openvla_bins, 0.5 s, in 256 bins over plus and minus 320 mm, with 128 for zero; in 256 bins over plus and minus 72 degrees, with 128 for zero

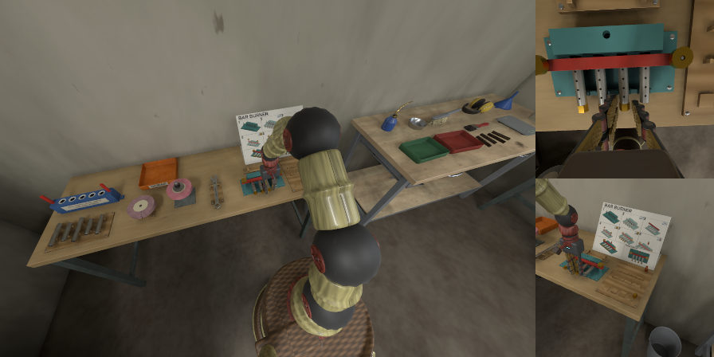R 10 54 988, -1 61 79, 96 -22 18, 27. Camera 841, 0 -62 -78

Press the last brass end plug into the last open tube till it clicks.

129 123 121 128 128 128 52
